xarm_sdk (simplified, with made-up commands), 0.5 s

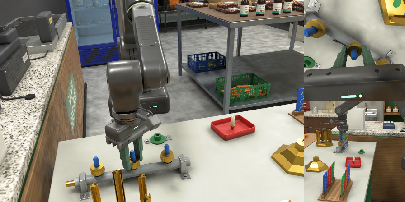R 629 -26 64, 0 0 -100, 71 -70 0, 33. Camera 1181 7 495, -90 4 -44, 7 100 -6
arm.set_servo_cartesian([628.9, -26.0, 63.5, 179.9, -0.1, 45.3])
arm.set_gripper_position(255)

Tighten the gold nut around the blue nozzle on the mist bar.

arm.set_servo_cartesian([629.2, -25.5, 72.5, 180.0, -0.1, 44.8])
arm.set_gripper_position(387)
